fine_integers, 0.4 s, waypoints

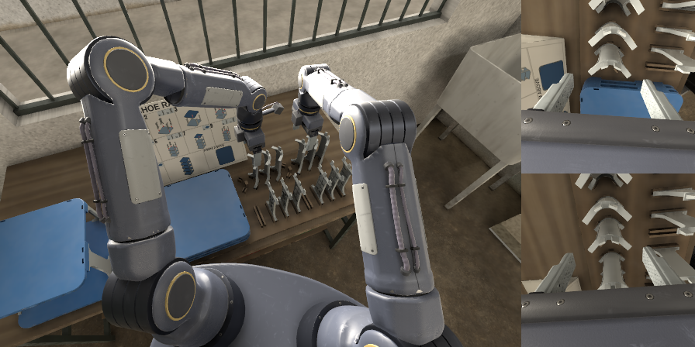R 620 3 196, 0 0 -100, -83 -56 0, 88. L 519 153 200, 0 0 -100, -83 -56 0, 88. Base. Camera 43 16 834, 53 12 -84, 22 -98 0
62012,281,19646,27754,-14691,27,8820,51925,15337,20017,27766,-14677,38,8820,0,0,0

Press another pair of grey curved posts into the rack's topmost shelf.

62012,281,15646,27761,-14694,31,8820,51925,15337,16017,27734,-14661,107,8820,16,-22,-6
